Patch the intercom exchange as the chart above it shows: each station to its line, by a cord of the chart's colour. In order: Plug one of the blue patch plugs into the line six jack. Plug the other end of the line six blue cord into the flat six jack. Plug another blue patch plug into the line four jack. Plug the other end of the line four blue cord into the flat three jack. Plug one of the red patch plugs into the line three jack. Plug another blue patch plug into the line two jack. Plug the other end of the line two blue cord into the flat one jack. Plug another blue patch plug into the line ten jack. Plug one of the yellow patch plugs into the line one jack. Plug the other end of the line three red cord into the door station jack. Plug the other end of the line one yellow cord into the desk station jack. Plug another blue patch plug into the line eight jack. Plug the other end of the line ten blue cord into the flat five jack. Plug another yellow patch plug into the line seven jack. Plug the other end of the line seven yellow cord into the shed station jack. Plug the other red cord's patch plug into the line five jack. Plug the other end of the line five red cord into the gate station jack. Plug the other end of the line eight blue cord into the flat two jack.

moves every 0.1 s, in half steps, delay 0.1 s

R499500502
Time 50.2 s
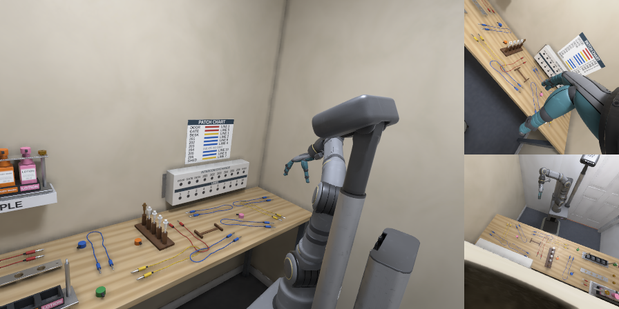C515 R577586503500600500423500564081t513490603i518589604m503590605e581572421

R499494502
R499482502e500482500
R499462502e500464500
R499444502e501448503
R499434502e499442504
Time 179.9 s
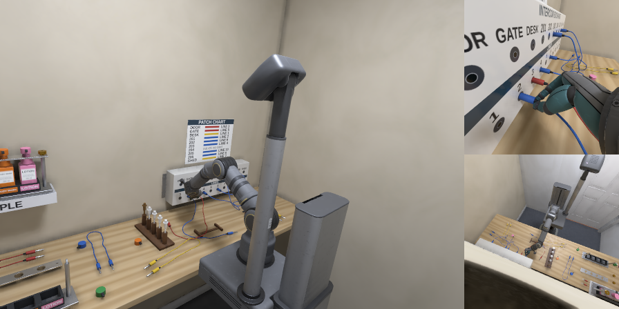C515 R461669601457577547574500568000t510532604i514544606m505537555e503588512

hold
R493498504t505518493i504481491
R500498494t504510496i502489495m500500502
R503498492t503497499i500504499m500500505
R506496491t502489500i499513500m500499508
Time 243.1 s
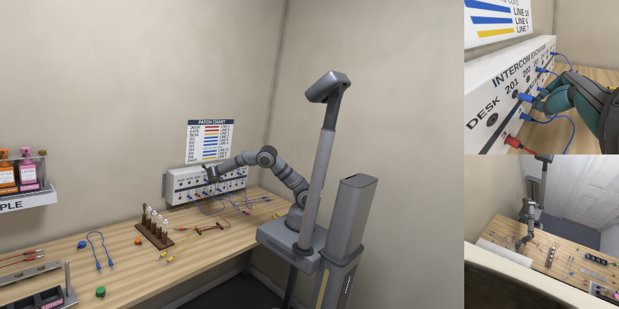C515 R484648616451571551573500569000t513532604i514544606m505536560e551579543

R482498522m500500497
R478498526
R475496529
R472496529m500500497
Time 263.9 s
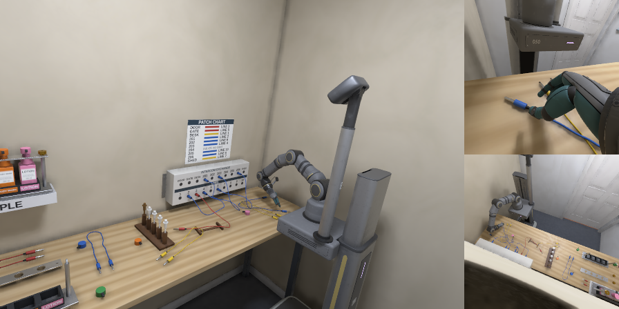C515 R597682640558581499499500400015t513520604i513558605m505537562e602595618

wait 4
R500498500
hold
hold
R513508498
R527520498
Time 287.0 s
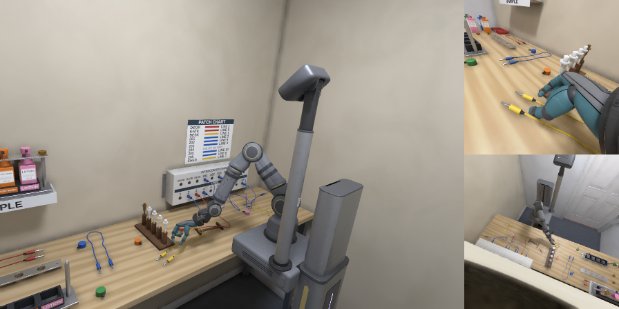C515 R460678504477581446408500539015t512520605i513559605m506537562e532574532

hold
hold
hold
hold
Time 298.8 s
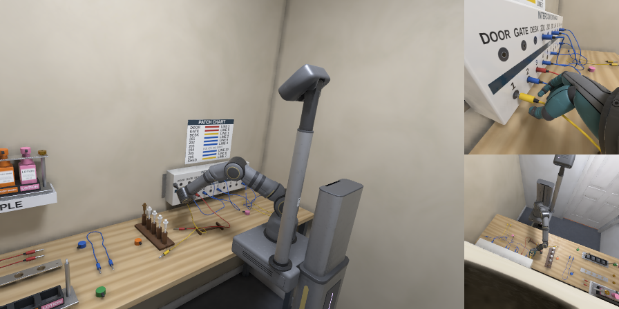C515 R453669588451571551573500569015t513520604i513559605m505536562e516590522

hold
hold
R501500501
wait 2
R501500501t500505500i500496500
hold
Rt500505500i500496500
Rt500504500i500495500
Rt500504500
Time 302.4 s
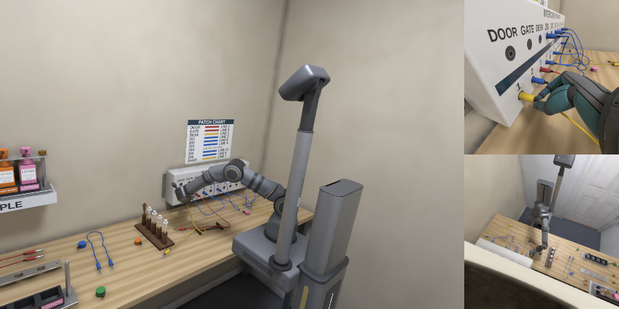C515 R451670590452571551573500568000t511532604i514546605m505537556e515593524

R514482488t501492500i500508500m500500502
R522476477500496500500t500497500i500502500m500500502
R533470465499490499500m500500502
R544466454499474499500m500500502
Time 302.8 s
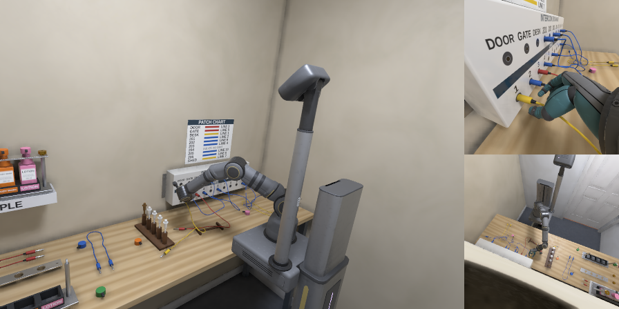C515 R452667589451571551573500569016t513520604i513559605m505536560e516590522

R553460448494458500500t500501500m500500502
R556458442492442503500
R554460438487434504500
R553472431486428503500
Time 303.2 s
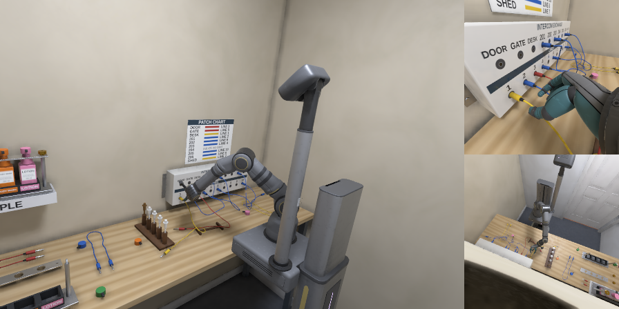C515 R459661581442571541559501581015t513520604i513559605m505536562e525576518

R551492424486426497500
R547526423490428487500
R541558426498430479500
R529584436507434476500
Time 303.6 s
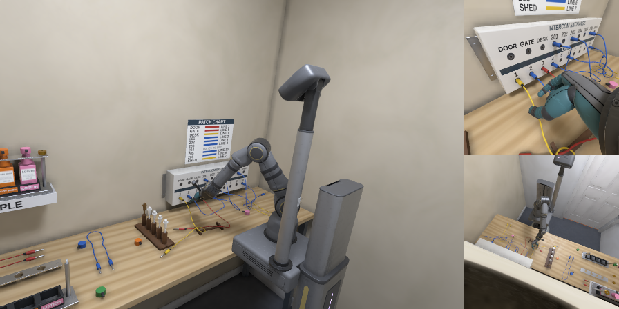C515 R466659569432572512524507597015t513520604i513559605m505536562e538564515

R515596445511440477500
R499596458511454483500
R488586469508468489500
R483568483
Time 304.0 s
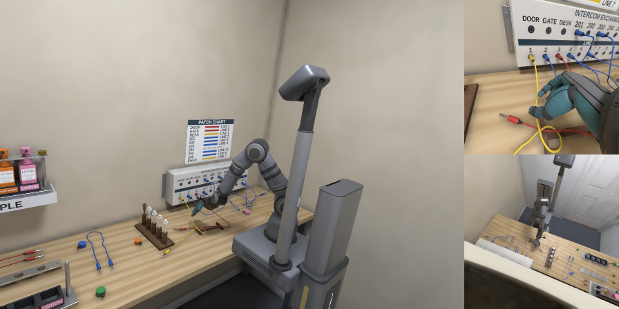C515 R469672559441580494493502600015t513520604i513559605m505536562e535567518

R483548492
R489528497500496500500
R494514500
hold
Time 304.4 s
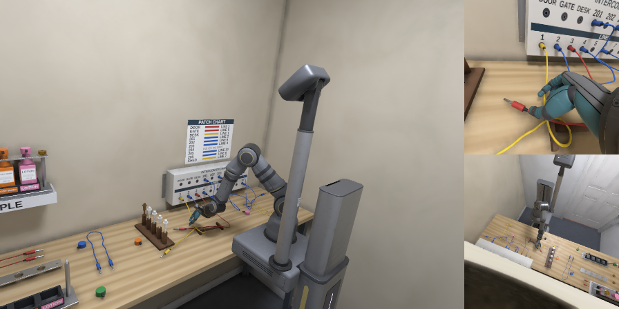C515 R467682557443582492485500599015t513520604i513559605m505536562e528573520

hold
hold
hold
R487508496500504500500
R473518493500506500500
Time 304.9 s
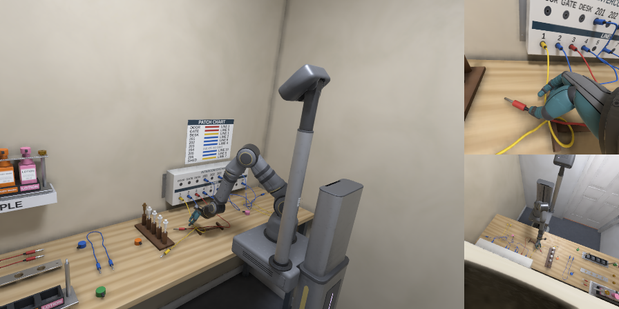C515 R467682557443582491485500599015t513520604i513559605m505536562e528574521

R462532491
R456538494
R463540495
R470536496
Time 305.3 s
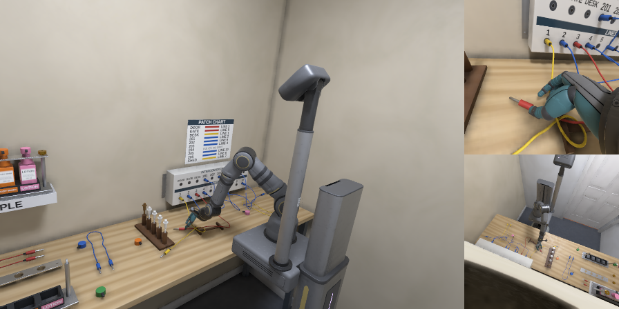C515 R462686556443582493487500599015t513520604i513559605m505536562e523578519

R482530499
R489522500e484522493
Rm500501500
hold
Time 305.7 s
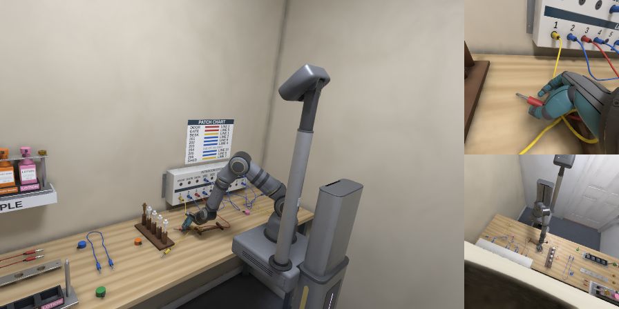C515 R458691555443582493488500599015t513520604i513559605m505536562e520583519

hold
hold
Rt499502500i500498500
Rt499504500i500496500
hold
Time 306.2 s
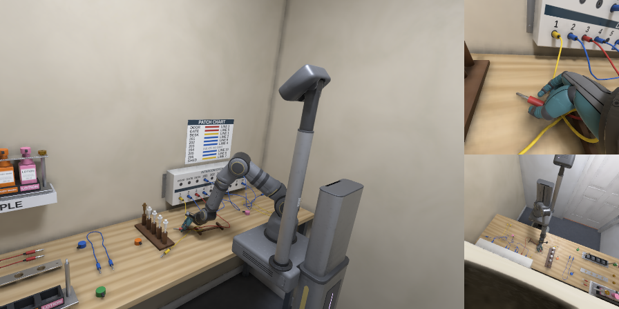C515 R458692555443582493488500599015t514520604i513558605m505537562e519584518

R500504500t499505500i500496500
Rt499505500i500496500
Rt499505500i500496500
Rt498505500i500495500
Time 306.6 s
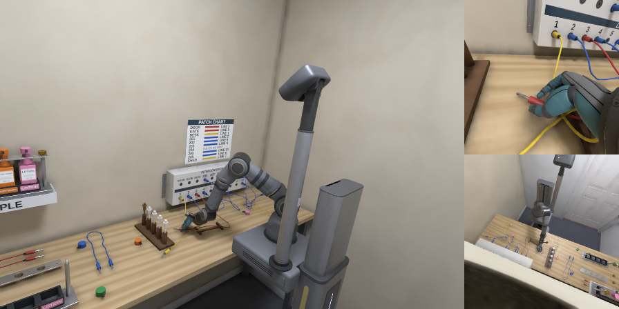C515 R458692555443582493488500599009t514524605i513554605m505537562e519584518

Rt498506500i500495500
Rt498506500i500494500
Rt498507499i500494500
Rt499508498i501493498
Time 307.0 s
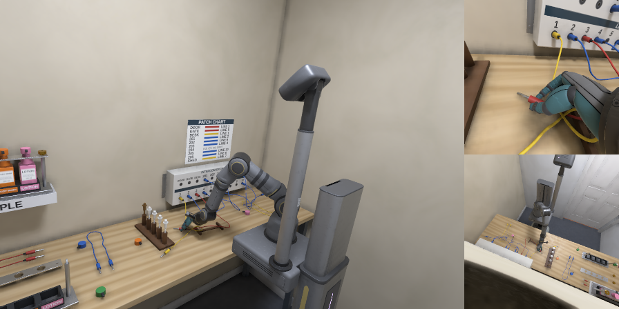C515 R458691555443582493488500599004t514527606i513551606m505537562e519584518

Rt499515495i502486495m500499498
R500506500499500499500t500521492i503480492m500500497
Rt500521492
Rm500500497
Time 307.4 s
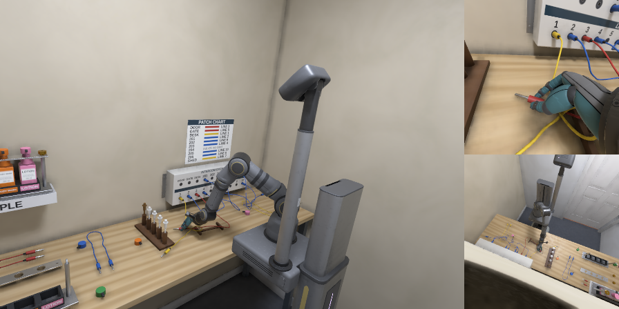C515 R458692555443582493488500599001t514530605i521549607m505537560e519584518

hold
Ri491484493m500500497
hold
hold
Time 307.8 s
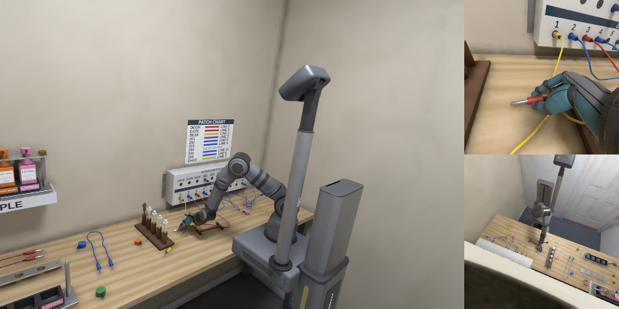C515 R457691555443582493488500599000t513530605i523548606m505537557e519584518

Ri495481492m500500498
hold
hold
Rm500500498
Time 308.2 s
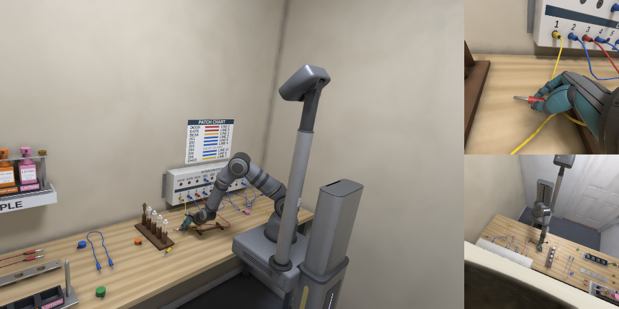C515 R457691555443582493488500599001t513530605i517550607m505537555e519584518

hold
hold
hold
R501484501
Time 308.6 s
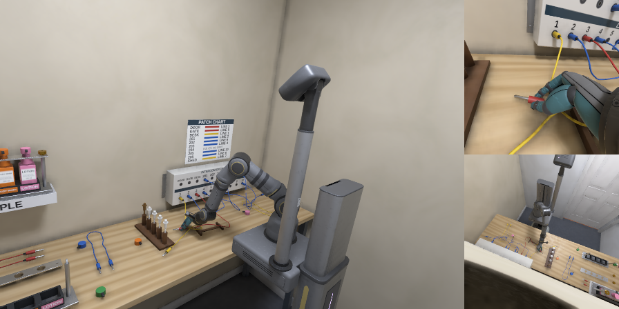C515 R457691555443582493488500599001t514530605i516550607m505537554e519584518

R503460500503500500500
R503422500509504506500
R504388499519510512500t503514496i500484494m500501499
R503360497533518518500t503510498i499488496
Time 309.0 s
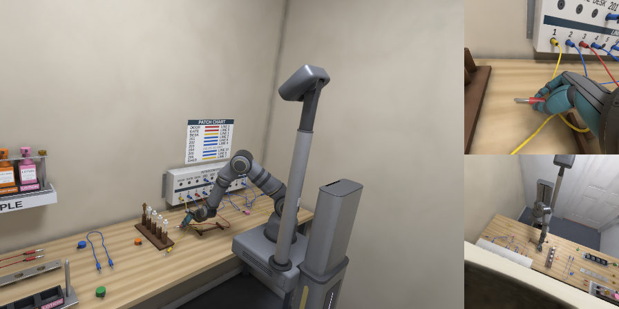C515 R457685555442581495489498599000t510531605i516550607m505537553e521580517

R503344494543526522500t503511497i499487496
R501334493547536523500t504514496i501485495
R504330493546546522500t504516495i502484494
R507328498533558521500t504517494i502482493
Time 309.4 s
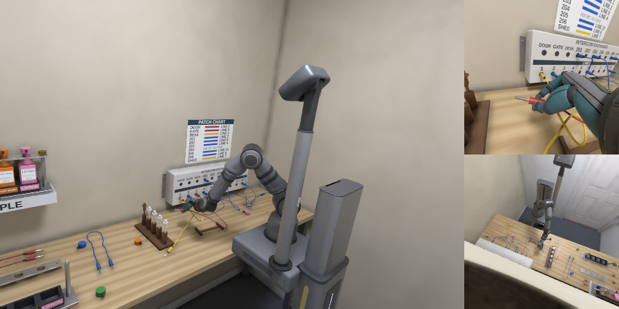C515 R457661555434573520503476597002t510529605i514550607m505538553e530571508

R516332507516566518500t504519493i502481492
R536358529493570513500t504521492i504480491
R550396554476570507500i504480492
R547464581462568499500
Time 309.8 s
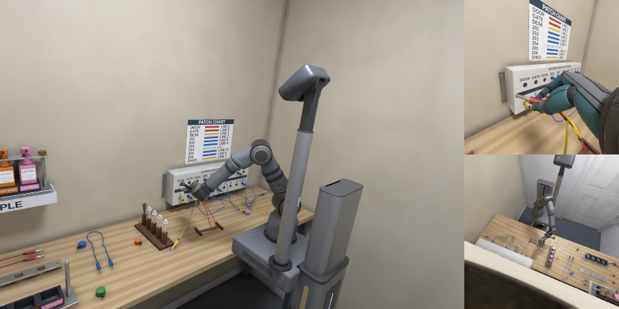C515 R460636558440564547537470588002t511529605i513549606m505538553e538565505

R529524600453564497500
R496564605452554498500
R469576604456544502500
R453566591468530508500
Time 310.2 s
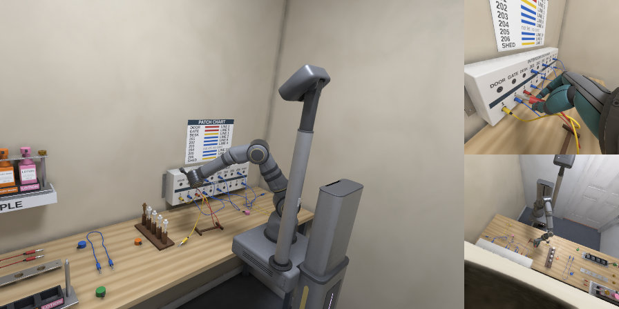C515 R464638572457576548565489576002t511530605i513550606m505538553e536566511

R450550577479520507500
R457534559t503520492
R467522543
R479512527
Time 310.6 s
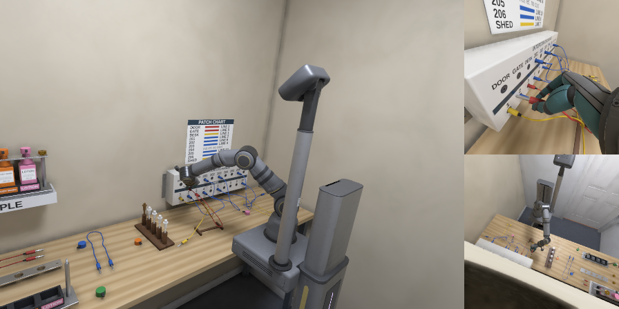C515 R457647583460580544573499568002t510530605i513550606m505538553e525576519

Rt502517494i503481493
Rt502512496i503486495
Rt502511497i502488496
hold
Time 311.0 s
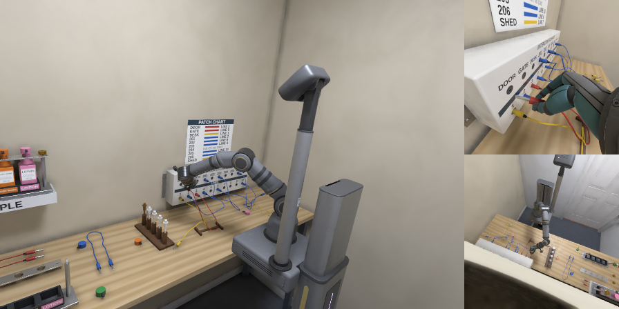C515 R455648586459580544573500568002t510529605i513550606m505538553e523579521

Rm500499501
hold
hold
R496496504499508499500
R490494507496518499500
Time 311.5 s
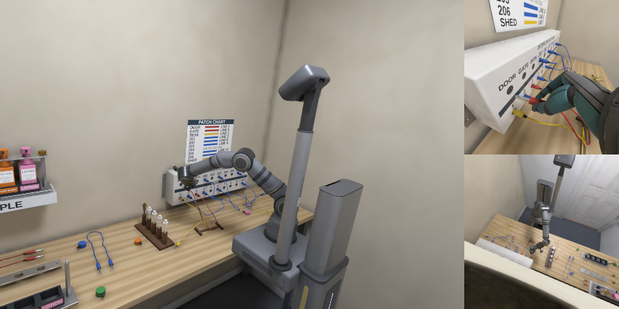C515 R455648586459580544573500568002t510528605i513549606m505537553e523579521

R486490512494526497500
R485492513493528496500
R487494513496520496500
R490496513
